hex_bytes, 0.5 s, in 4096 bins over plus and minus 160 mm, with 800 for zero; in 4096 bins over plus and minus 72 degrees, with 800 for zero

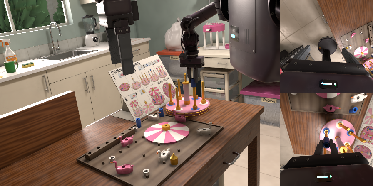R 220 403 1333, 0 100 0, -84 0 54, 22. L -51 108 541, 0 100 0, -26 0 96, 110. Base. Camera 586, -4 31 95, 99 13 0

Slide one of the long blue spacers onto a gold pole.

8038019F9800800800FFF800800800800800800000800800800
